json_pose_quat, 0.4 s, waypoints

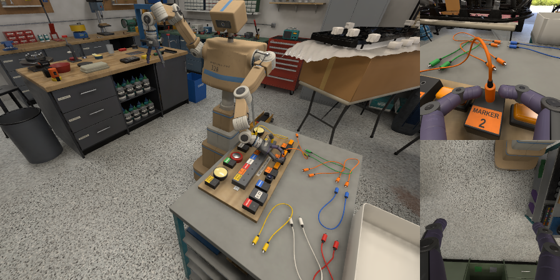R 431 -291 1222, 2 0 -100, 0 100 0, 126, tips 0 -74 146, 0 74 147. L 394 601 885, -25 90 -34, 96 28 4, 21, tips 0 19 129, 0 -18 130. Base. Camera 1217 723 1551, -64 -48 -60, -60 80 0
{"right": {"position": [0.431, -0.291, 1.222], "rotation": [0.011, 0.000, 1.000, -0.001], "gripper": 0.126, "thumb": [0.000, -0.074, 0.146], "index": [0.000, 0.074, 0.147]}, "left": {"position": [0.394, 0.601, 0.885], "rotation": [0.449, -0.481, -0.663, -0.356], "gripper": 0.021, "thumb": [0.000, 0.019, 0.129], "index": [0.000, -0.018, 0.130]}, "base": [0.000, 0.000, 0.000]}

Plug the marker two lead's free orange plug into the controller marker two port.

{"right": {"position": [0.430, -0.292, 1.222], "rotation": [0.011, 0.001, 1.000, 0.000]}, "left": {"position": [0.395, 0.600, 0.886], "rotation": [0.449, -0.485, -0.660, -0.356], "gripper": 0.022, "thumb": [0.000, 0.020, 0.129], "index": [0.000, -0.019, 0.130]}, "base": [0.000, 0.000, -0.001]}
